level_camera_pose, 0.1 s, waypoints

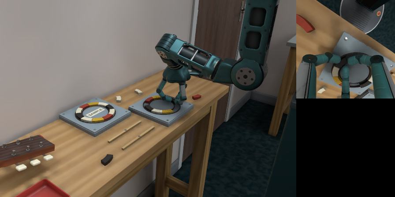R 114 486 947, 0 100 0, -59 0 -81, 21, tips 0 -23 137, 13 7 136, -16 9 136. Base. Camera 508, 1 45 89, 100 -3 0
R529621487500600500441500419021t500500500i500500500m500500500 B500500500

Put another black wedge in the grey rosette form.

R530618488500600500441500419038t500495500i510506501m493504501
